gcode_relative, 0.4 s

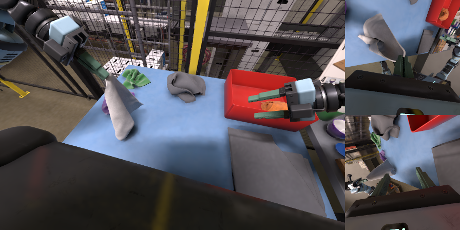R 483 -188 209, 13 76 -64, -10 -63 -77, 70. L 417 289 297, 0 -61 -79, -2 -79 61, 3. Base. Head 14 54. Camera 183 18 503, 56 14 -81, 25 -97 0

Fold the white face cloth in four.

T2 G91 G1 X25.1 Y-30.9 Z58.4 A-12.1 B0.7 C1.2 S1.0
